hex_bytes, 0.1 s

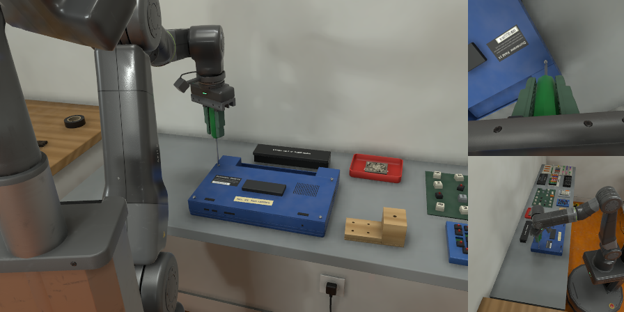R -72 471 1021, 0 100 0, -72 0 70, 24. Base. Camera 1438, -3 47 88, 100 5 0

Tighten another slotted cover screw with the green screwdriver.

8017F88037FA8017F6FFF800800800
